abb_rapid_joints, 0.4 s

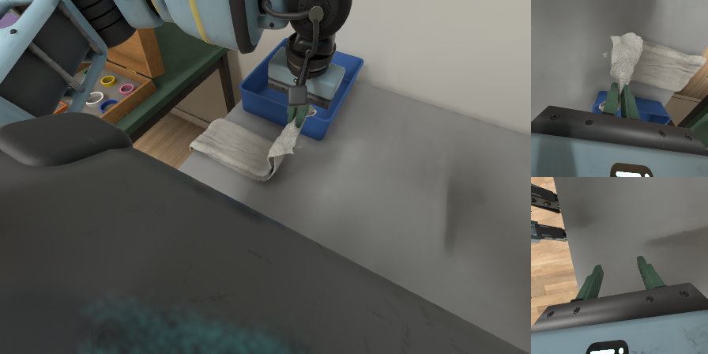R joints 117 89 -90 123 111 -77 -59, 369 -351 162, 1 42 -91, 100 1 1, 60. L joints 124 33 -89 108 -86 94 75, 473 126 198, 6 4 -100, 0 100 4, 7. Torso joints 415. Base. Head 29 60. Camera 168 32 505, 44 24 -87, 48 -88 0
T_ROB_R: MoveAbsJ [116.7,89.2,-90.3,123.1,111.1,-76.8,-58.8], vmax, fine, tool0;
T_ROB_R: g_MoveTo 60.2;
T_ROB_L: MoveAbsJ [123.6,32.8,-89.4,108.0,-86.0,93.8,75.3], vmax, fine, tool0;
T_ROB_L: g_MoveTo 7.5;
Set_torso [415.2];
Set_base [0.0,0.0,0.0];
Set_head [28.5,60.2];

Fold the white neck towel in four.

T_ROB_R: MoveAbsJ [117.2,89.3,-89.9,123.3,111.4,-77.2,-58.6], vmax, fine, tool0;
T_ROB_L: MoveAbsJ [124.3,44.0,-88.0,111.7,-84.1,91.8,68.3], vmax, fine, tool0;
T_ROB_L: g_MoveTo 4.0;
Set_torso [412.3];
Set_base [-0.2,0.0,0.0];
Set_head [28.4,60.2];
